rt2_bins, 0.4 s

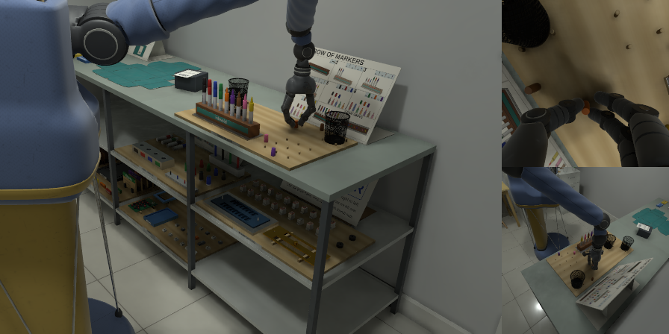R 416 -861 848, 0 0 -100, -11 99 0, 10, tips 0 -14 177, 15 23 178, -15 15 179. Base. Camera -1261 -479 1462, 90 -11 -43, -11 -99 4

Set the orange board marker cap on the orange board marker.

0 132 156 175 128 128 145 255 128 128 127 128 128 128 128 127 127 128 128 128
